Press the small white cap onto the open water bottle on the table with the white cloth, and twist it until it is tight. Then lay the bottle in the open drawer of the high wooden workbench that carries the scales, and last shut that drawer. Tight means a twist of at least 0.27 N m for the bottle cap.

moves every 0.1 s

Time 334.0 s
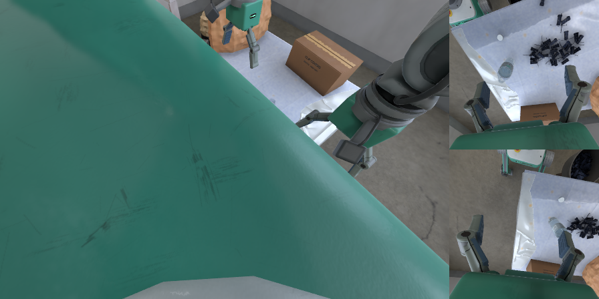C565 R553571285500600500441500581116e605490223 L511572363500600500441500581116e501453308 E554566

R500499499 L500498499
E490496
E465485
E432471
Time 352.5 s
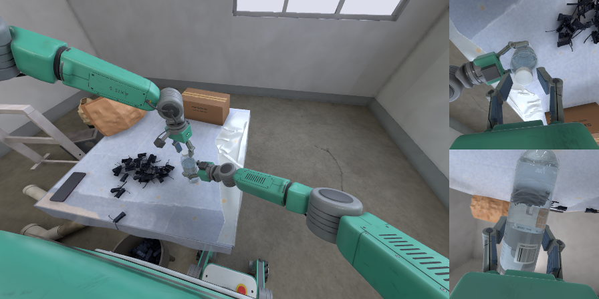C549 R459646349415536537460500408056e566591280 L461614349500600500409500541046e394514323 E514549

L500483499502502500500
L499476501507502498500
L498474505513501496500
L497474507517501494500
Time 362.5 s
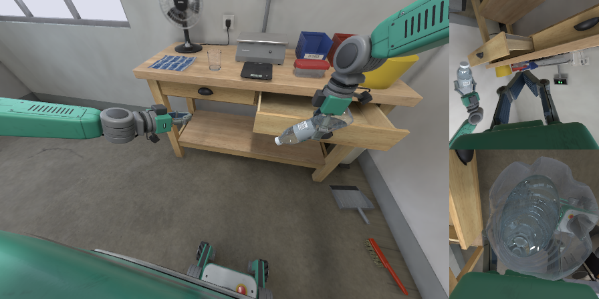C549 R574580344496600501477500403056e590476275 L467581363568534565431500572000e358532297 E514549

R494497499505500518500
R494497499505500518500
R494496499505500518500
R494497499504500517500
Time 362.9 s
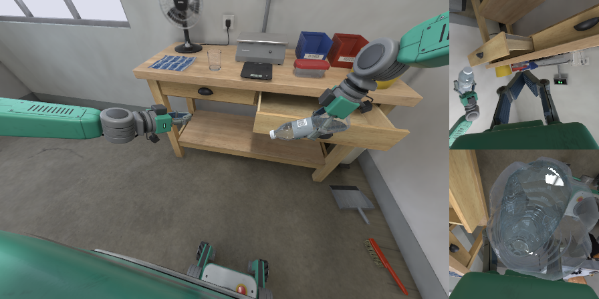C549 R571580344471596507477500403056e606480272 L467581363568534565431500572000e358532297 E514549

R495497499503500514500
R497497499502501510500
R499497499502501505500
R500496499501500502500
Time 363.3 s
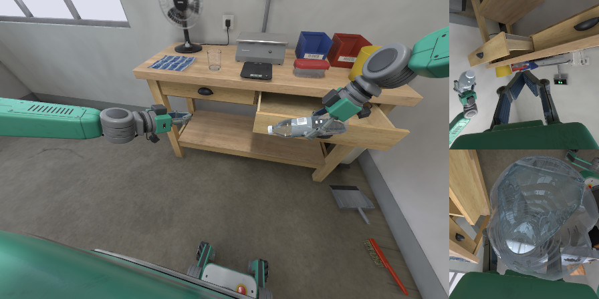C549 R570580344461591510476500403056e615484270 L467581363568534565430500572000e357532297 E514549

hold
hold
hold
hold
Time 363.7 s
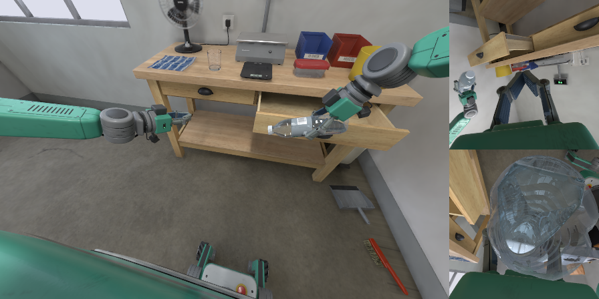C549 R570579344460591510476500403056e615485270 L467582363568534565430500572000e357532297 E514549

R501498498
hold
R501498498
hold
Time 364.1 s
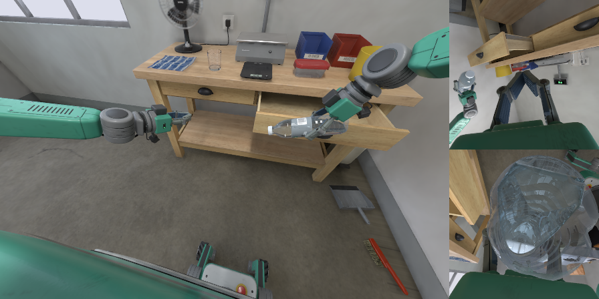C549 R570580344460591510476500403056e615485270 L467582363568534565430500572000e357532297 E514549

hold
B502499500
B506493500
B512485501
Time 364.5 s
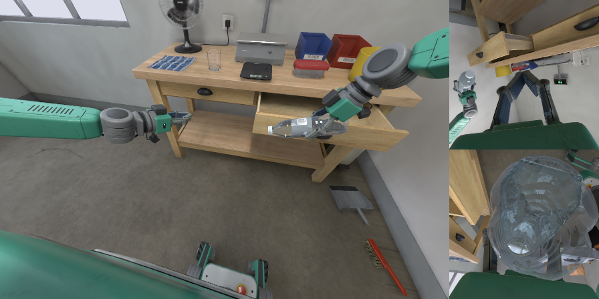C549 R570579344461591510476500403056e616485270 L467582363568534565430500572000e358532296 E514549

B519476502
B526469502
B532462502
B536457503
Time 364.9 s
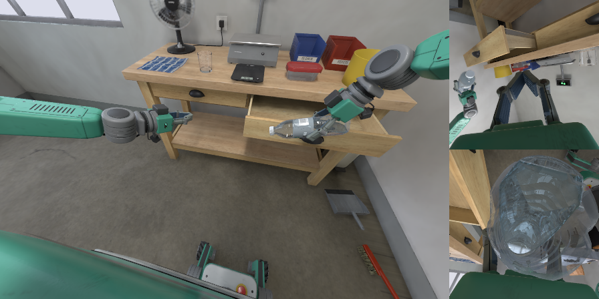C549 R571580344460591510476500403056e615485268 L468582363568534565431500572000e357532296 E514549

B540454504
B543451504
B544448503
B545447503
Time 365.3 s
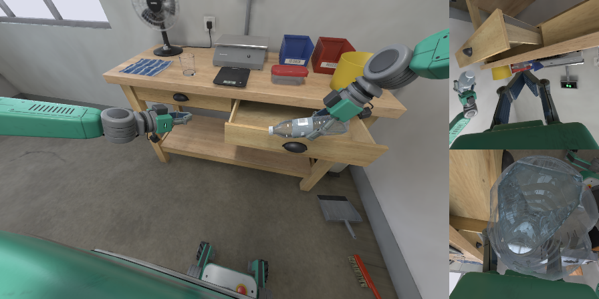C549 R571580344460591510476500403056e613485268 L468582363568534565430500572000e355532295 E514549

B545447504
B543449504
B540452503
B537456502
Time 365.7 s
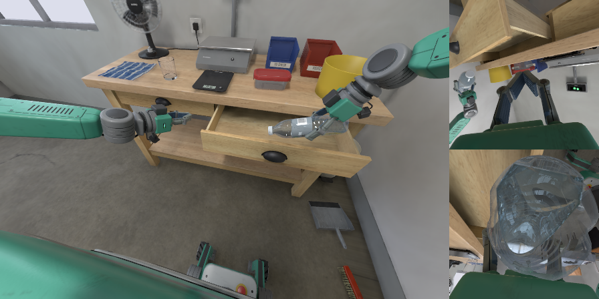C549 R570580344460591510476500403056e612485268 L467581363568534565430500572000e354532295 E514549

B533461502
B528467502
B522474502
B515482501
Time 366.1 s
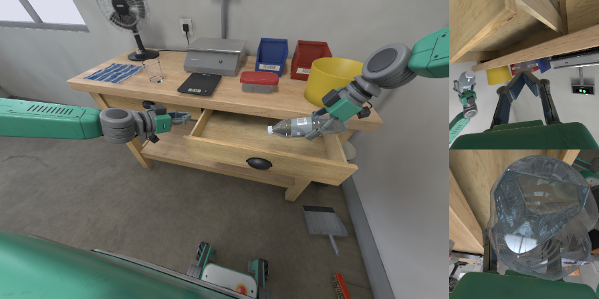C549 R569580344460591510476500403056e612485269 L466581363567534565430500572000e354532296 E514549

B508490501
hold
hold
hold
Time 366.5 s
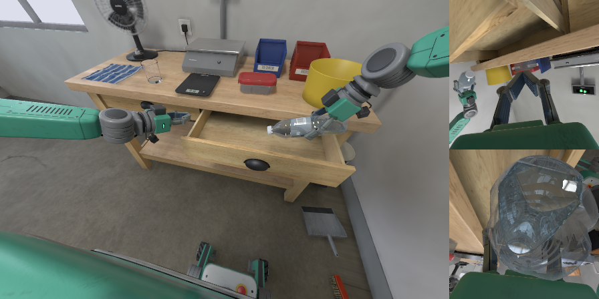C548 R569580344460591510476500403056e614484270 L466581363568534565430500572000e356533296 E514549

hold
hold
hold
hold
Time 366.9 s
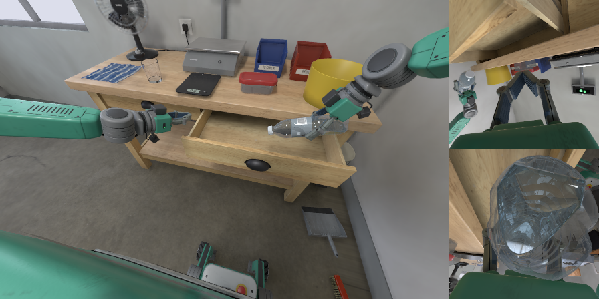C549 R570580344460591510476500403056e615485270 L467582363568534565430500572000e357532297 E514549

hold
hold
hold
R494503505501500502500 L504502490501503501500
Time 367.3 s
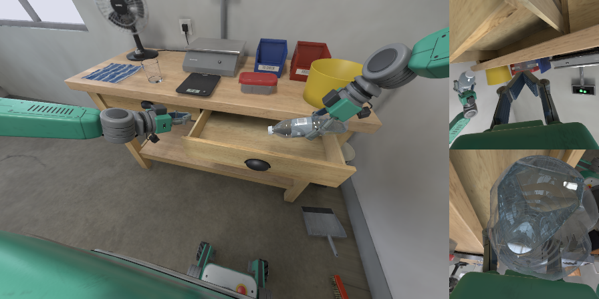C549 R570580344460591510476500403056e615485270 L467582363568534565431500572000e357532297 E514549

R487510513501500505500 L508506481501505501500
R480517521502500507500 L513513474501506501500
R475521525503500509500 L517517472501505501500
R475527525503500509500 L521520469501504500500
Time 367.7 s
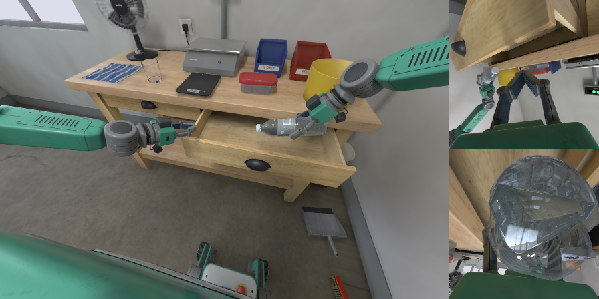C549 R560589354451586511477500403056e614495278 L473588352572534560436498577000e358535298 E514549

R478532522503500509500 L523520470500502499500
R484537515503500510500 L524521471
R490541509503501510500 L525521474
R497543504503501509500 L525523475500500499500e523525520
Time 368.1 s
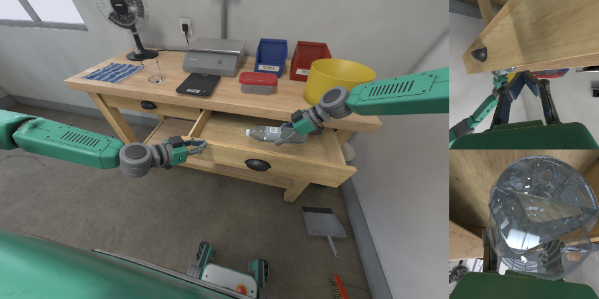C549 R554606360440579514476499403056e614514285 L483598341573533559437499578000e366542306 E514549

R499543500503500509500 L524526477
R501537498502500506500 L522529481499499499500
R501527498 L521530485499498499500
R500516499 L519533491500496500500
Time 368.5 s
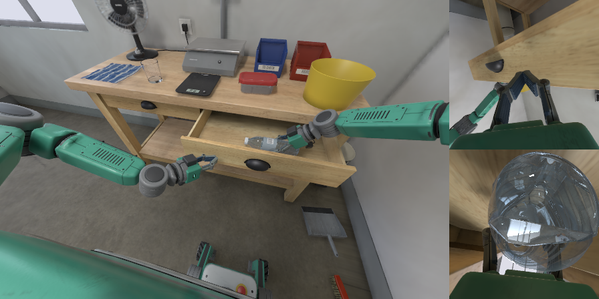C549 R553621360435574515476500403056e616531287 L492611334572533561436501576000e376554313 E514549

R500511498 L517534498500495500500e529531510
R501507498 L512524506499494501500
R501507498 L507512510499494502500
R501507498 L504504507
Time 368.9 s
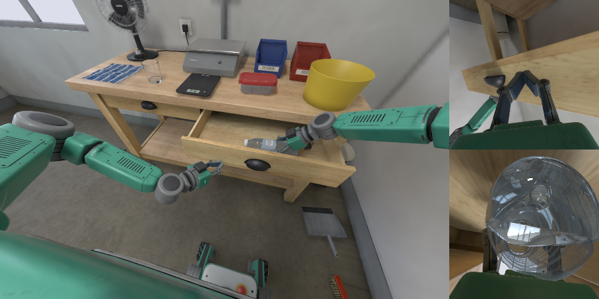C548 R554623361435574516477500403056e616533288 L496620337567534566430500571000e386563317 E514549

hold
hold
hold
R500504498500500500531
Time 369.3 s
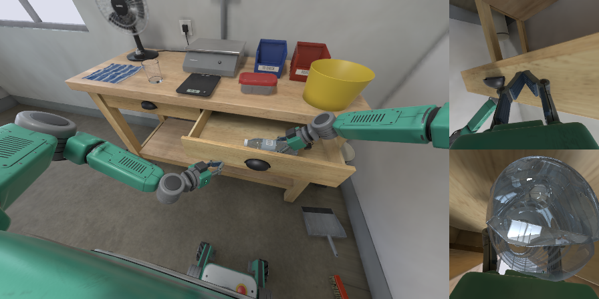C548 R554623361435574516477500403056e616534288 L497620338567534566429500571000e387563318 E514549

R500501498
R500499498
R500497498
R500487498
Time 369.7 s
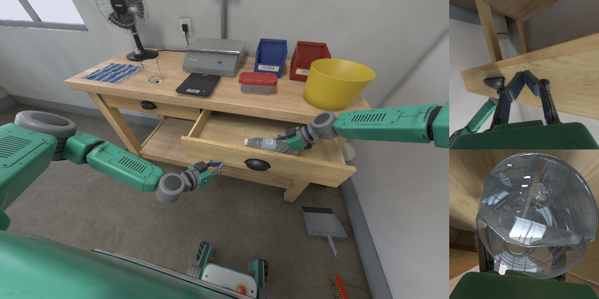C549 R553622360435574516477500403088e616533287 L497620337567535566430500571000e387563317 E514549

R500474498 L500498499
R500461498
R500452498
R500447499
